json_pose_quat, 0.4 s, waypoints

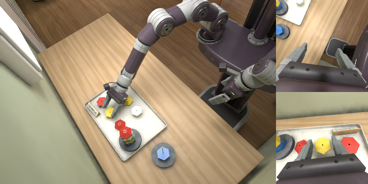R 688 -299 49, 80 5 -60, 6 -100 0, 61. L 335 59 215, 13 -42 -90, -99 -16 -6, 94. Base. Camera 760 191 923, -24 -45 -86, -73 66 -14
{"right": {"position": [0.688, -0.299, 0.049], "rotation": [0.016, -0.895, -0.026, -0.445], "gripper": 0.061}, "left": {"position": [0.335, 0.059, 0.215], "rotation": [0.119, 0.738, -0.637, 0.188], "gripper": 0.094}, "base": [0.000, 0.000, 0.000]}

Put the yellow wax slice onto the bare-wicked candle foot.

{"right": {"position": [0.690, -0.299, 0.027], "rotation": [0.015, -0.894, -0.026, -0.447]}}
